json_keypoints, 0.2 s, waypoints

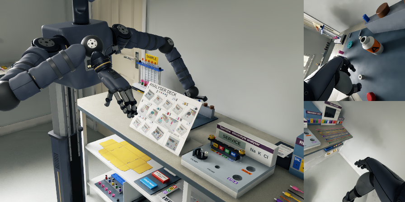R 487 -256 459, 0 0 -100, 100 0 0, 96, tips 15 -12 123, 21 106 124, 4 106 125, -13 107 122, -28 104 102. L 243 596 49, -21 -21 -95, 71 -71 0, 24, tips 15 -19 125, 15 -74 126, 6 -43 74, -10 -40 66, -22 -39 60. Base. Camera 1116 -1002 894, -52 76 -39, 82 57 3
{"right": {"points": [486.8, -256.5, 579.0, 428.7, -256.4, 459.0, 544.7, -256.6, 458.9], "thumb": [15.0, -12.1, 123.0], "index": [21.1, 105.7, 124.2], "middle": [4.0, 106.3, 125.3], "ring": [-12.5, 106.7, 121.6], "little": [-28.1, 104.4, 102.2]}, "left": {"points": [268.7, 621.2, 163.0, 258.8, 580.4, 48.4, 227.4, 611.7, 48.6], "thumb": [15.0, -19.3, 124.6], "index": [15.1, -73.9, 125.7], "middle": [6.5, -43.2, 73.9], "ring": [-9.8, -40.4, 66.2], "little": [-21.6, -39.2, 59.7]}, "base": [0.0, 0.0, 0.000]}

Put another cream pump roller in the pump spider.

{"right": {"points": [486.9, -256.5, 578.9, 428.9, -256.5, 459.0, 544.9, -256.6, 458.9], "thumb": [14.9, -12.0, 123.1]}, "left": {"points": [268.2, 621.8, 155.9, 255.9, 583.5, 41.5, 230.8, 608.6, 41.3], "thumb": [15.0, -25.3, 124.6], "index": [15.1, -68.0, 125.7], "middle": [6.5, -43.2, 74.1], "ring": [-9.8, -40.5, 65.6], "little": [-21.5, -39.1, 60.0]}}
